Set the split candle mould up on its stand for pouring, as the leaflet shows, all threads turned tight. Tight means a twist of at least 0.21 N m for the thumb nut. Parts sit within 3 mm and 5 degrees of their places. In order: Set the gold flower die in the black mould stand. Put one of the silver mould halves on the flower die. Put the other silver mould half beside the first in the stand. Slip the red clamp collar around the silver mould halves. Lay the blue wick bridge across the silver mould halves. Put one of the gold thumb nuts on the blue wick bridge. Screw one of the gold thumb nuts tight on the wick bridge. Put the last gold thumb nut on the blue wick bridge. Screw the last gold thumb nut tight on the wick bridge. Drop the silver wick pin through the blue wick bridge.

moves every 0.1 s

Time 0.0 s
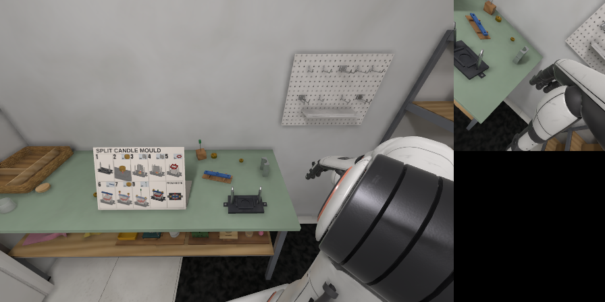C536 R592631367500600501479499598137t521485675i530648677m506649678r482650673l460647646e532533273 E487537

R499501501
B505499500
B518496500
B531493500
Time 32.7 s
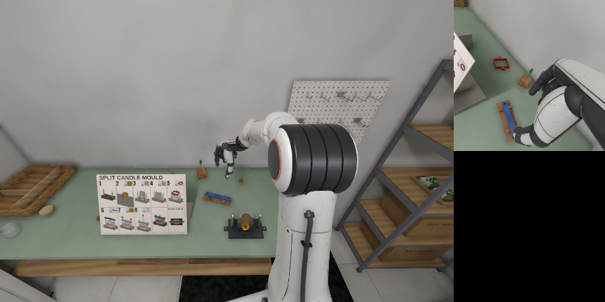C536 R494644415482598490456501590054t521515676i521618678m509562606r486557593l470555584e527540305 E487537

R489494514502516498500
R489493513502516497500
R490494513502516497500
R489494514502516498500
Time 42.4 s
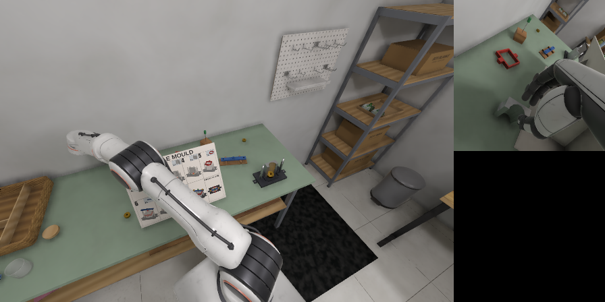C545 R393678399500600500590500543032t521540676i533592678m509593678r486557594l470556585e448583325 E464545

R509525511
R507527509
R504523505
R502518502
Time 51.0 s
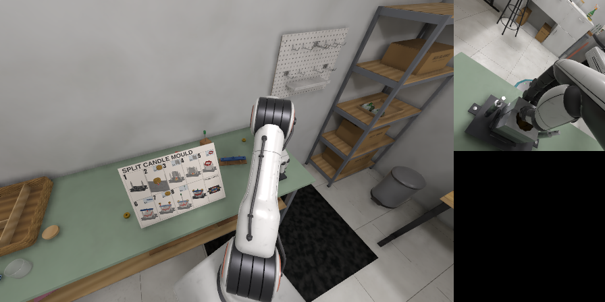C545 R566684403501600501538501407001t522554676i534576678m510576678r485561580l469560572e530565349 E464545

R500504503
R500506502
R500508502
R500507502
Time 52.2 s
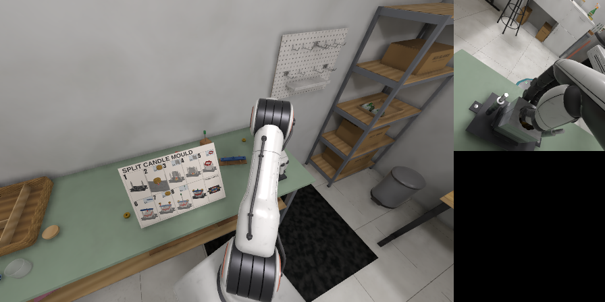C545 R566687403500600501538501407004t522553677i534578678m510578678r485561580l469560572e530567350 E464545

R500492502t500498500i500502500m500502500
R500480502t500498500i500502500m500502500
R501470502t500495500i500506500m500506500r500498503l501498503
R501467502t500497500i500505500r501496505l500498504
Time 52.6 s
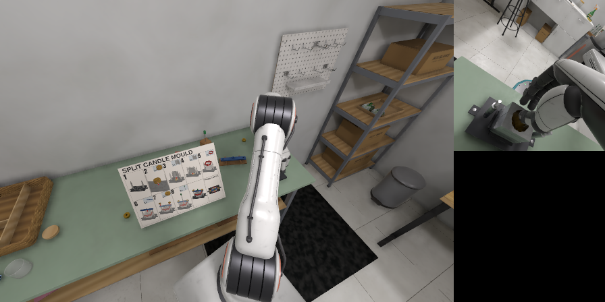C545 R566676403500600502538501408012t522549677i534582678m510582678r486559581l469558574e530563347 E464545

R500475502t500499500r500497509l501497508
R500484502r500499506l500499505
R500493502r500500504
Rr500500503l501500502
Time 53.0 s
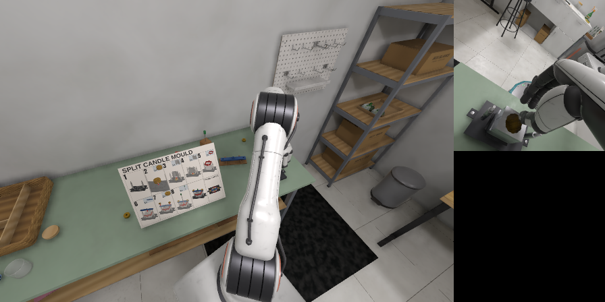C545 R566669403500600502538501408014t522549677i534584678m510584678r486557589l469557580e529559344 E464545

Rr500500503l501500502
Rr500500503l501500502
Rr500500502l500500502
Rt500493501i500509502m499495496
Rt499474504i499530505m498481479r500500501
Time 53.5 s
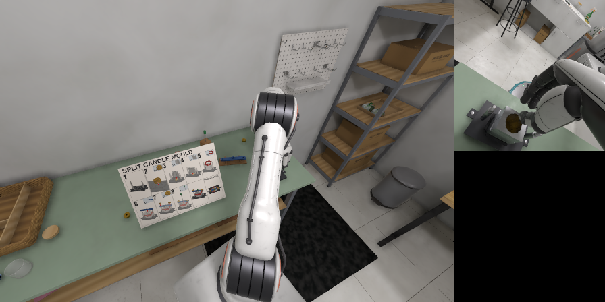C545 R566669403500600501538501407016t522548677i534586679m509583677r486557592l469556583e529560344 E464545

Rt500455503i494548502m498475453r500500501l501499501
Rt501450498i490550496m500484439r500500501
Rt501462495i491535493m501497454r500500501l501499501
Rt500477495i493517495m502502477
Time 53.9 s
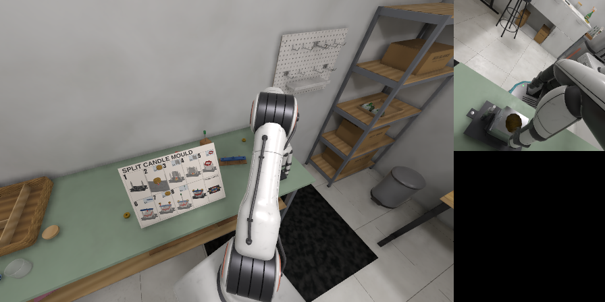C545 R566669403500600501538501407086t522495678i525643678m508560614r486557593l470555584e529560344 E464545

Rm501502492
hold
R499501503500498500500t500503501i499497501
R491498509500492500500t500505501i500495501
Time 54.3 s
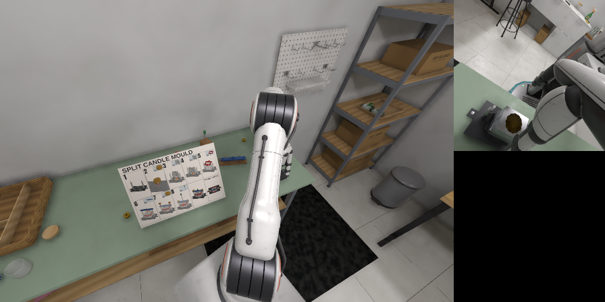C545 R566669403500600501539501408099t521485675i522648676m509562606r486557594l470555584e529559344 E464545

R481493517500483500500t500509501i500496501
R470487529499472500500i500496501
R461483537499463500500t500502501i500495501
R456481543500458499500t500505501i500490502m500500498r500500498l500501499
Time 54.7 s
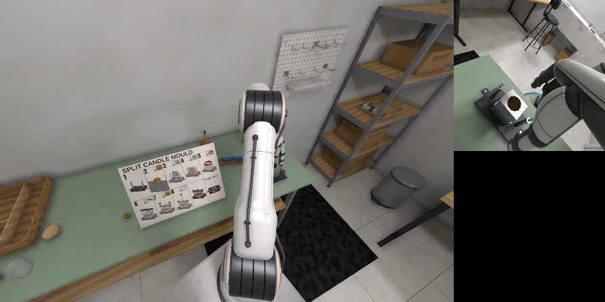C545 R554664414500600500571501430088t522493677i521642678m509562606r486557594l470555584e520557343 E464545

R455481544501457500500t500501500i500498500m499500500r499500500l500500501
R456481544501457500500t500500499r500500501
R456480545501456500500m500500501r500500501l500500501
R454480544501456501500
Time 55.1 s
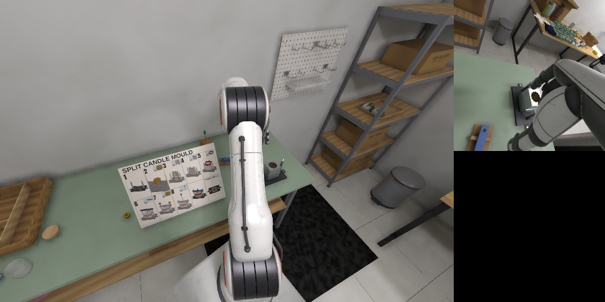C545 R535654433500600499599500489086t522493677i521639678m508562606r486557594l470555585e510553339 E464545

R454481543501456501500
R451484542501453501500
R449489540502450501500
R449494534502450502500
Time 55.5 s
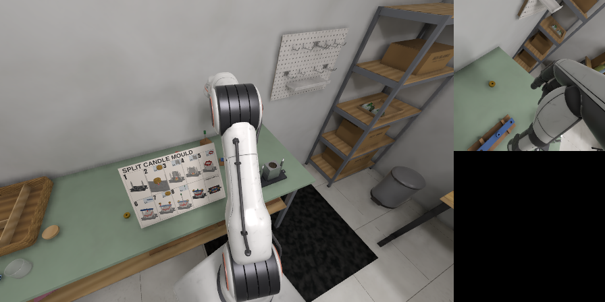C545 R514647451501600498582500557087t522493676i521640678m509562606r486557594l469556585e506550335 E464545

R450498528502451502500
R457502521502458502500
R465505513502466503500
R469508510502470503500
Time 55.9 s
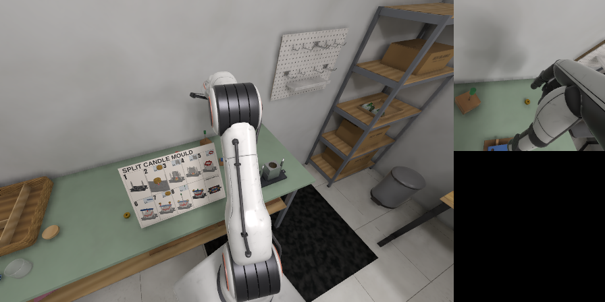C545 R494647459502600498531501595087t522493676i522640678m509562606r486557594l469556585e506549334 E464545

R472509508501472503500
R475511505501474503500
R477513503501476503500
R477514502500477502500
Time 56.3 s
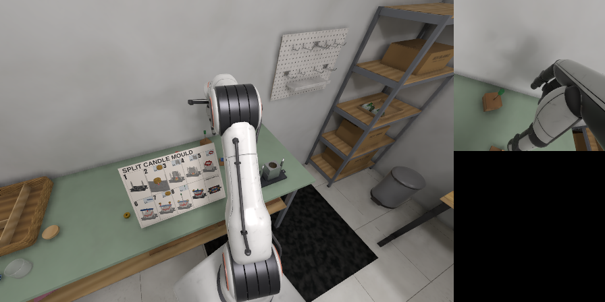C545 R482651461502600499490501600087t522493676i522640678m509562606r486557594l469556585e506551336 E464545

R477515502500477502500
R476518499500477503500
R476521496500476503500
R476521495500476502500
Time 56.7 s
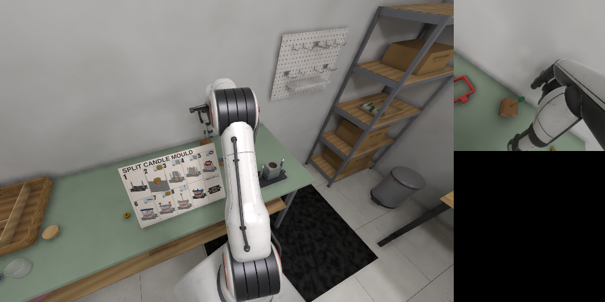C545 R471658460502600500455501589087t522493676i522640678m509562606r486557594l469556585e505555341 E464545

R475523494500475502500
R470528491499472502500
R466532489499468502500
R462536488499465502500
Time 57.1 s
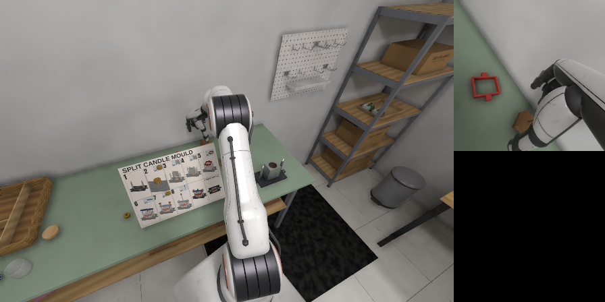C545 R457668456502600501421501562087t522493676i522640678m509562606r486557594l469556585e503564348 E464545

R458540487499461502500
R457541488498462502500
R462536492498468502500
R472528496499477502500
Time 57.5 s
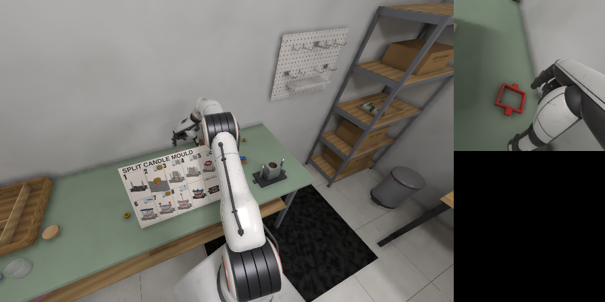C545 R439684451502600501401502511087t522493676i522640678m509562606r486557594l469556585e496585359 E464545

R482520500499486502500
R490513503499493502500
hold
hold
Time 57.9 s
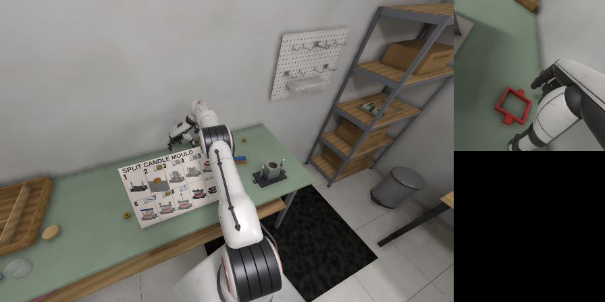C545 R434689450500600501400500497087t522493676i522640678m509562606r486557594l469556585e493597362 E464545

hold
hold
R493510497
R487519493499500500500
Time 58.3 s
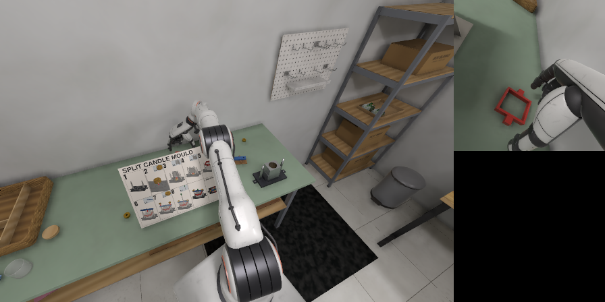C545 R433690450500600500400500497087t522493676i521640678m509562606r486557594l469556585e493597362 E464545

R487525493
R491526496
R496523499
R499518500
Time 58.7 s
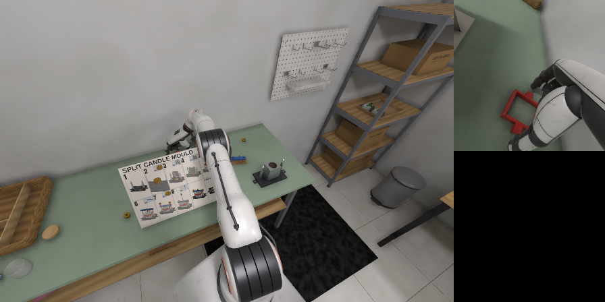C545 R429700447500600499400500497087t522493676i522640678m509562606r486557594l469556585e490602362 E464545

R500509502
R500504502
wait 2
Rt500504500i500497500
Rt500506500i500495500
Rt500506500i500495500
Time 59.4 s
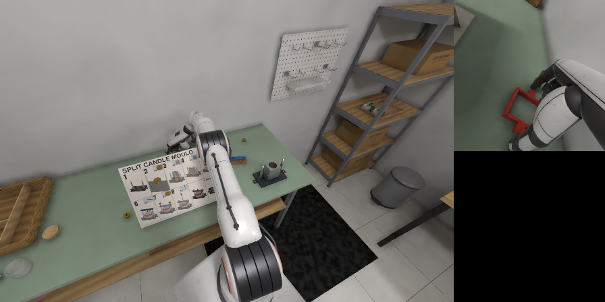C545 R428702447500600500400500497080t522498677i522635678m509562606r486557594l469556585e490603363 E464545

Rt500506500i500495500
Rt500506500i500495500
Rt500505500i500495500
Rt500505500i500495500
Rt499500500i500495500
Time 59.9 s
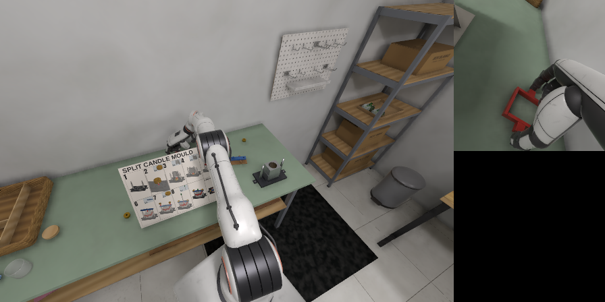C545 R428702447500600500400500497070t521504676i522628678m509562606r486557594l469556585e490603363 E464545

Rt500501500i500499500
Rt500508501i500493501m500500498r500500498l501500499
Rt501517501i501487501m500499495r500500496l501500496
Rt501522500i501481500r500500496
R501500501t501520500i501481500m500500495r500500496l501501496
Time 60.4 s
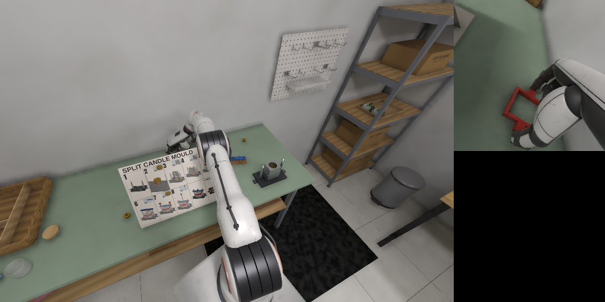C545 R429702447500600500400500497067t522507677i522627678m509561601r486557590l470556581e490603363 E464545

R500490501m500500495r500500496l501501496
R500475501500501500500r500500496
R502458501500503500500m500500496r500501496l500501497
R507448502499506500500m500500496r500501496l500501497
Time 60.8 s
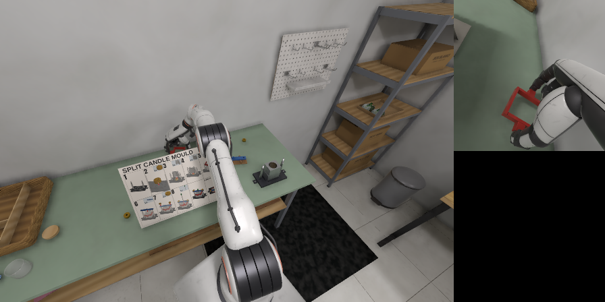C545 R429689447500600500400500501067t522507677i522627678m509562595r486557585l470557577e491594361 E464545

R522449509499517500500
R537458516499529500500m500500496r500501496l500501497
R547463521500536500500
R549467522500539499500i501481500m500501497r499501497l500501497
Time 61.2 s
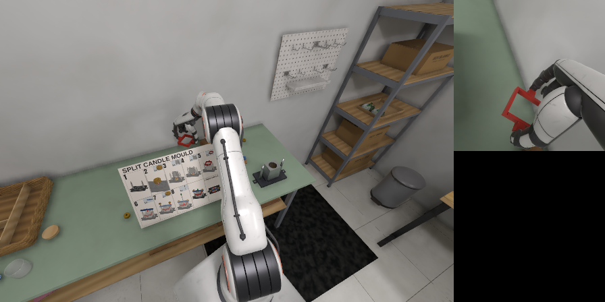C545 R445670453499600499410500544067t522507677i522627678m509562591r486558581l469558574e498573353 E464545

R548472522500538499500m500502498r499502498l500501498
R545475522500536499500
R542479520501533499500
R537482518501530499500
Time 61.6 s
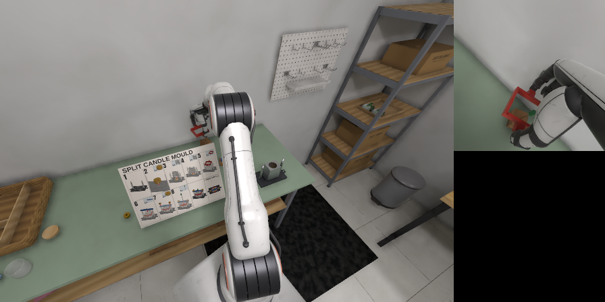C545 R465659461498600499446500584068t522507677i522627678m509564589r486560579l469559572e504560345 E464545

R534485515500527498500r500502500
R533486514500526498500
R531489510501525498500
R530490508501525498500
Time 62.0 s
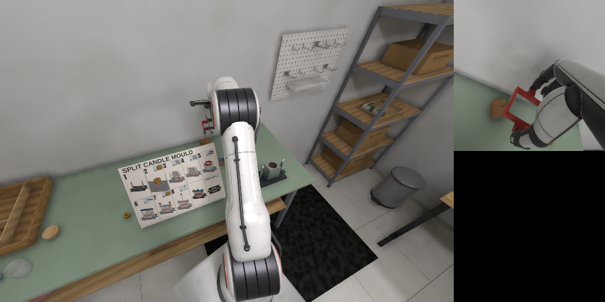C545 R479653465497600499483500598068t522507677i522627678m509564589r486561580l469559572e506555341 E464545

R530491506500525498500
R532492505499526498500
R533493502499528498500
R534494499500530497500
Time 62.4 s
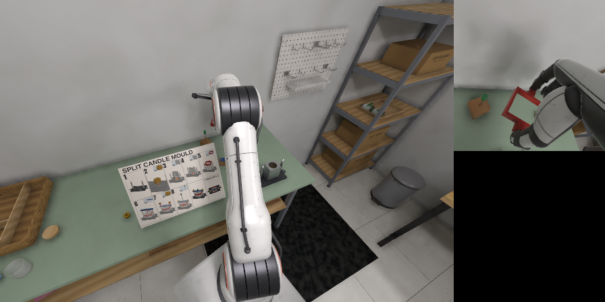C545 R493649465497600499524501597068t522507677i522627678m509564589r486561580l469559572e507553338 E464545

R536494497500532497500
R542496491499537498500
R549499484499544498500
R553502475499549498500
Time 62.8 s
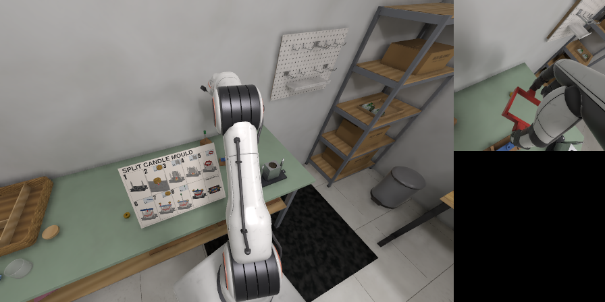C545 R512646459496600501576502566068t522507677i522627678m509564589r486561580l469559572e507552337 E464545

R553505468498550498500
R550509463498548498500
R547513460497547498500
R545516457497546498500
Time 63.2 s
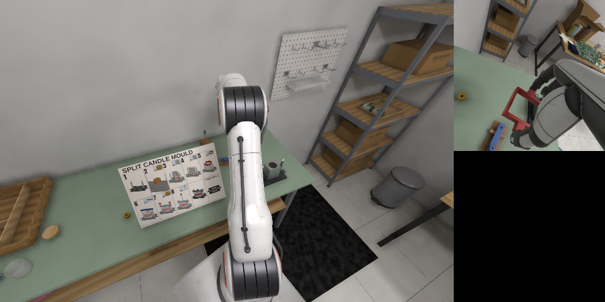C545 R534650441497600503600503498068t522507677i522627678m509564589r486561580l469559572e510553339 E464545

R543517456497544499500
R542519456497542499500
R542522456497543499500
R541526458497543500500
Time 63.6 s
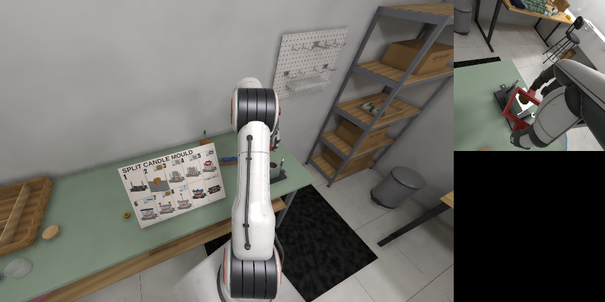C545 R552657421499600504578503438068t522507677i522627678m509564589r486561580l469559572e517555341 E464545

R539530461497541500500
R532534470497535500500
R523536481498526500500
R513530492498515500500
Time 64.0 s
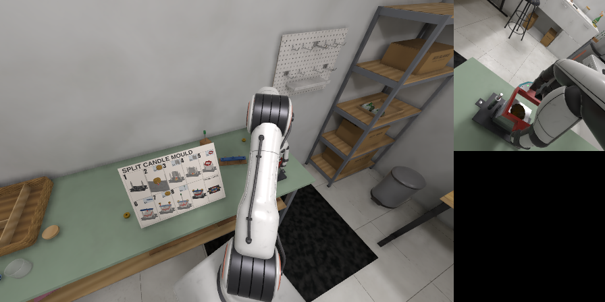C545 R563671409500600503542502409068t522507677i522627678m509564589r486561580l469559572e527561346 E464545

R505523499499507500500
R501513503
hold
hold
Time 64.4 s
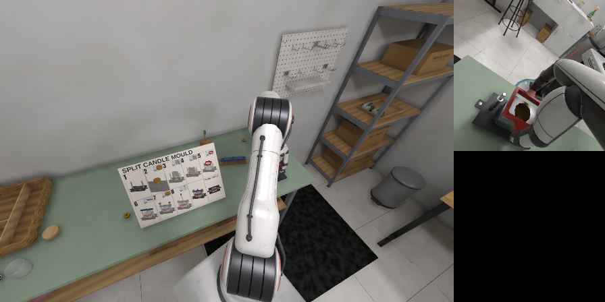C545 R564675409500600502539502408068t522507677i522627678m509564589r486561580l469559572e529565348 E464545

R499502503499501501500
R497504504
R498505504499501501500
R499505503
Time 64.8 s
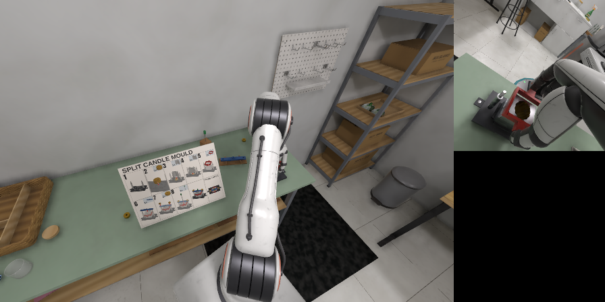C545 R563676409499600501537501407068t522507677i522627678m509564589r486561580l469559572e529567350 E464545

R501506501
R500506500
R500507501
R500507503
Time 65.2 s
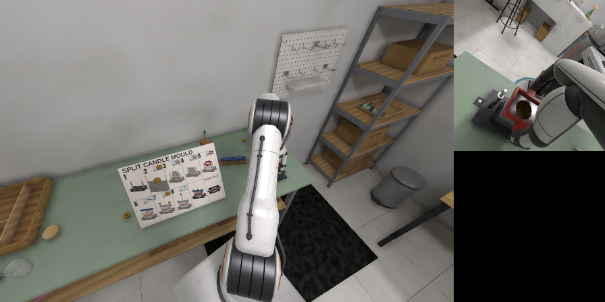C545 R563678409499600501537501407068t522507677i522627678m509564589r486561580l469559572e529567350 E464545

hold
hold
hold
R501509502
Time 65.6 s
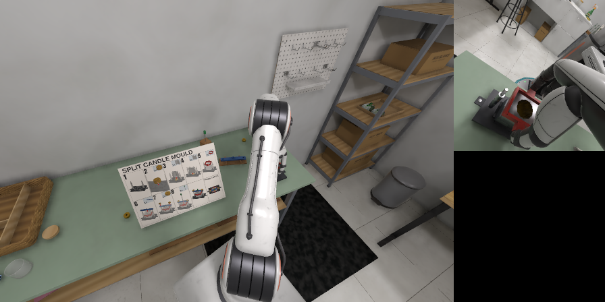C545 R563679409499600501537501407068t522507677i522627678m509564589r486561580l469559572e529568351 E464545

R501517502
R500521502
R500519502
R500514502
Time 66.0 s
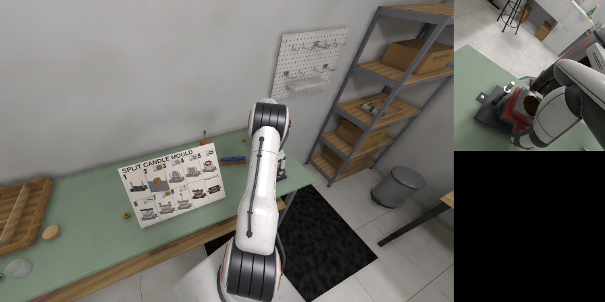C545 R563687409499600501537501407068t522507677i522627678m509564589r486561580l469559572e530571353 E464545

R500510502
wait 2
R501503502t500514500i500485501
Rt500505500i500495500
Rt500499500i500501500
R500501502t500499500i500501500
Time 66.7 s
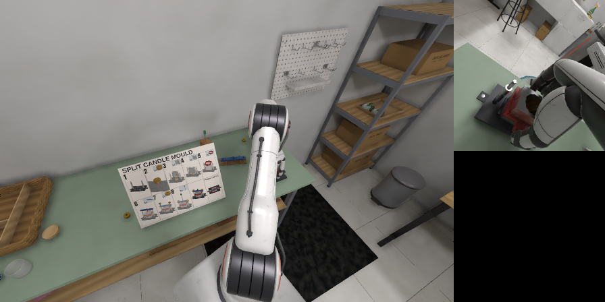C545 R563689409499600501537501407069t521505677i521628678m509564589r486561580l469559572e530572353 E464545

R500491502t500498500i500502500
R500479502t500498500i500502500
R501470502t500494500i500505500m500499502r500499502l500499502
R501469501t500494500i500505500m500499508r500500505
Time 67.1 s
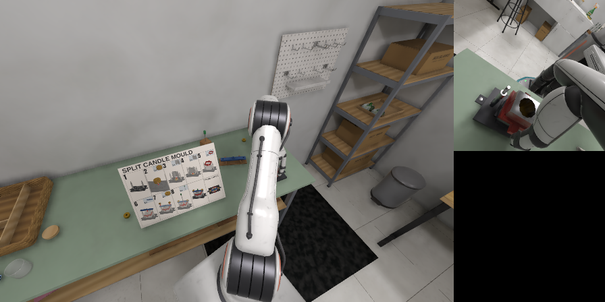C545 R563680409499600502538502407074t521502677i521632678m509564590r486561580l469559572e529568351 E464545

R500474502i500504500m500497510r500497508l501497507
R500484502m500498510r500499504l501498504
R500494502m500500508r500496506l501498508
Rr500497505
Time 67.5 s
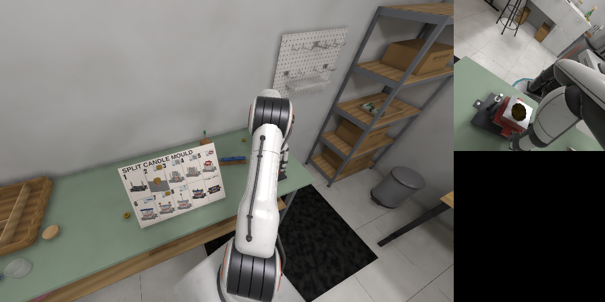C545 R563671409499600501537502407079t521498677i521636678m509561602r486559587l469556579e529564348 E464545

Rm500501503r500499506l501499506
Rm500500502r500500503
Rr500501502 B500499500
B497491500
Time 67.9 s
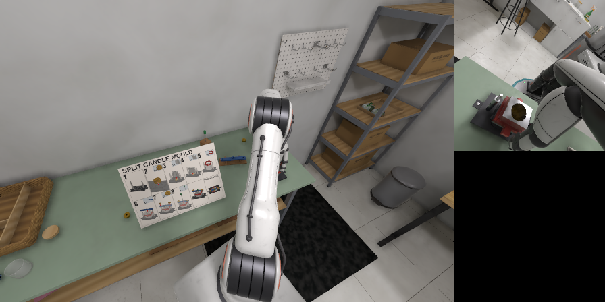C545 R563671409499600501537501407080t521498677i521636678m509562605r486557593l470555585e529565348 E464545

B494477500
R503502503 B490462500
B487453500
B486452500
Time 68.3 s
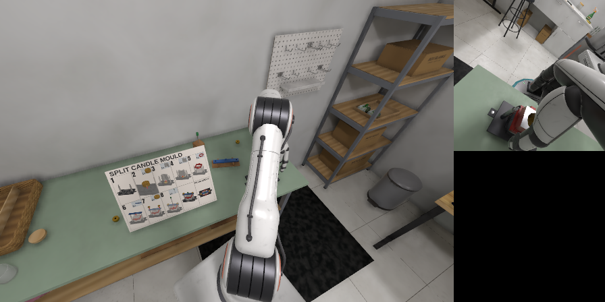C545 R564671409499600501537501407080t521498677i521636678m509562605r486557593l470555585e529565348 E464545

B488456500
B492467501
B496482501
hold
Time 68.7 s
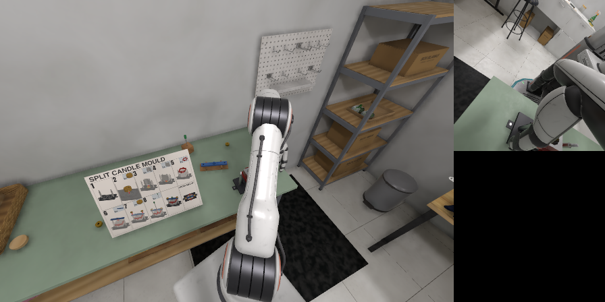C545 R560672409498600501537502407080t521498677i521636678m509562606r486557593l470555585e524565349 E464545

hold
hold
hold
hold
